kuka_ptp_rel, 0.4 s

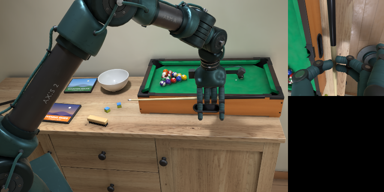R joints 4 42 86 -9 44 137, 690 -3 141, 13 10 -99, -68 -71 -16, 4, tips 0 -16 129, 35 91 138, 12 7 131, -12 7 131, -35 91 139. Camera 77 -590 727, 42 72 -55, 82 -57 -11

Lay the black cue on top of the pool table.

PTP_REL {A1 -1.44, A2 3.22, A3 -7.26, A4 0.41, A5 3.51, A6 0.99}
GRIP(0.0)
